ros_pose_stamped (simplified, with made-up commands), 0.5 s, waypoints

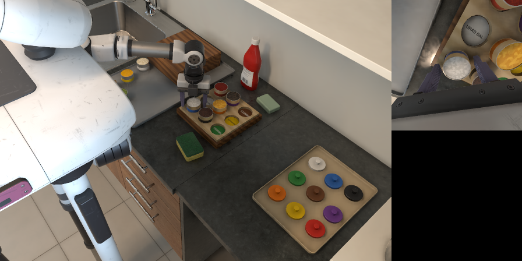R 641 145 57, 0 0 -100, 71 -71 0, 68. Base. Camera 52 -574 951, 43 51 -75, 77 -63 1
pose: {position: {x: 0.6412, y: 0.1452, z: 0.0566}, orientation: {x: 0.924, y: 0.382, z: -0.003, w: 0.001}}
gripper: {position: 0.0683}
base: {forward: 0.0000, left: 0.0000, turn_left: 0.000}

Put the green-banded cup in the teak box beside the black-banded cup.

pose: {position: {x: 0.6385, y: 0.1480, z: 0.0968}, orientation: {x: 0.924, y: 0.383, z: -0.003, w: 0.002}}
